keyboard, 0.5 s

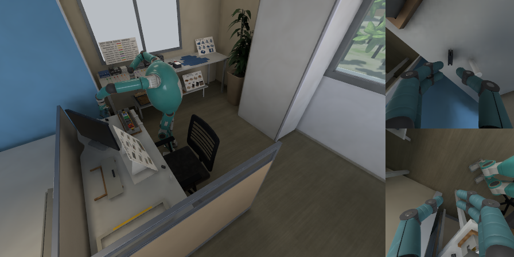R -726 925 1811, 0 100 1, 89 1 -45, 25, tips 0 -22 146, 12 21 146, -12 20 146. L -956 994 1366, -18 98 3, -20 -1 -98, 24, tips 0 21 145, 12 -20 147, -12 -20 147. Base. Camera 1815, -2 66 75, 100 3 0

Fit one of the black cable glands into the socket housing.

R> x1 L> d3 f35 s2
